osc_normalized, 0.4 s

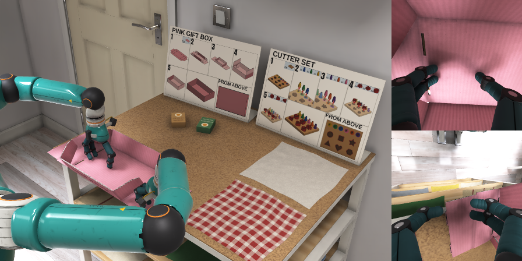R 464 -252 12, 0 36 -93, 0 93 36, 44, tips 0 -32 129, 12 30 130, -12 29 130. L 533 61 18, 0 1 -100, 1 -100 -1, 69, tips 0 44 144, 12 -43 145, -12 -43 145. Base. Camera -197 -973 897, 65 55 -53, 64 -76 0

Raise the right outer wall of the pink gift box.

[-0.012, 0.019, -0.085, 0.000, 0.000, 0.000, 0.30, 0.000, 0.000, 0.000, 0.000, 0.000, 0.000, 0.000, 0.000, 0.000, 0.000, 0.000, 0.000, 0.000, 0.000, 0.000, -0.16, 0.000, 0.000, 0.000, 0.000, 0.000, 0.000, 0.000, 0.000, 0.000, 0.000, 0.000, 0.000]
